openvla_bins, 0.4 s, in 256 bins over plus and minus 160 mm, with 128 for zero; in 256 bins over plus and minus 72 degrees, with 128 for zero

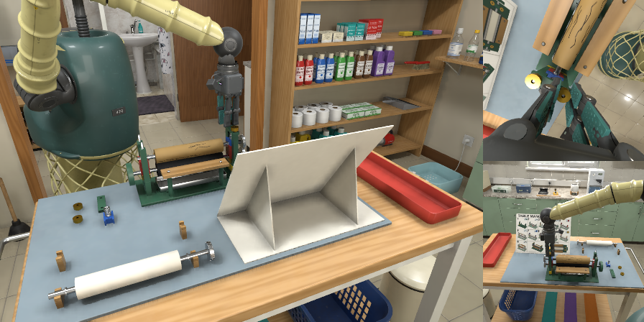R -42 -134 1073, -1 89 45, -56 -38 74, 20. Base. Camera 1439, 0 -89 -46

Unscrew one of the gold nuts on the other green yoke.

129 128 129 129 60 93 34 128 128 128
